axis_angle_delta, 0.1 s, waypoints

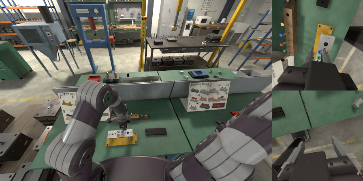R 238 -500 258, 0 0 -100, 0 -100 0, 94. L 361 77 166, 1 -1 -100, -100 -7 -1, 29. Base. Camera 23 -4 859, 72 -1 -69, -2 -100 0

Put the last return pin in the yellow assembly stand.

right position: 0.1 0.0 0.0; rotation: -1.00 -0.02 -0.05 0.1
left position: 5.8 4.8 -0.5; rotation: 0.31 0.24 0.92 0.6
base: 0.0 -0.1 0.0
